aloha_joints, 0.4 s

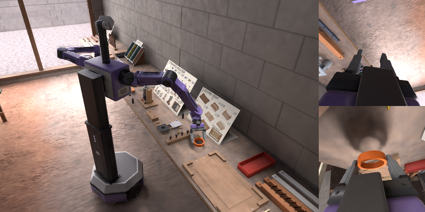R joints 149 69 -38 82 81 51 117, 203 -747 64, -35 -40 -85, 75 -66 0, 79. L joints 59 114 115 121 -52 -97 -116, 330 500 252, 0 1 -100, -43 90 0, 52. Torso joints 814. Base. Camera -939 -1329 1131, 66 54 -52, 63 -77 -1
[1.028, 1.987, 2.016, 2.107, -0.911, -1.691, -2.026, 0.55, 2.597, 1.199, -0.658, 1.437, 1.415, 0.897, 2.050, 0.84, 0.814, 0.000, 0.000, 0.000]

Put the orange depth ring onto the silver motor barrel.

[1.027, 1.986, 2.016, 2.105, -0.910, -1.692, -2.026, 0.55, 2.699, 0.889, -0.666, 1.810, 1.438, 0.897, 2.183, 0.73, 0.814, 0.000, 0.000, 0.000]
